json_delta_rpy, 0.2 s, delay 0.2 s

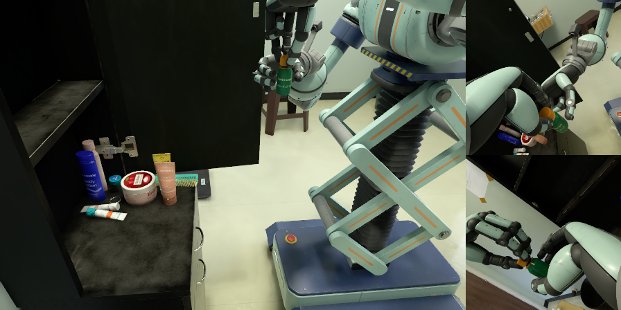R 418 216 365, 0 100 0, 100 0 0, 35, tips 15 22 124, 24 72 125, 7 72 125, -10 40 66. L 420 228 406, 4 -12 -99, -25 96 -12, 14, tips 15 -32 124, 23 -61 126, 6 -60 125, -10 -43 56. Camera 557 781 540, -6 -85 -52, -100 7 0

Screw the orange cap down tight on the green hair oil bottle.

{"right": {"grip": 0.25, "thumb": {"thumb_x": 0.0, "thumb_y": 2.0, "thumb_z": 0.0}, "index": {"index_x": 0.0, "index_y": -3.5, "index_z": 0.0}, "middle": {"middle_x": 0.0, "middle_y": -2.5, "middle_z": 0.0}}, "left": {"grip": 0.00}}
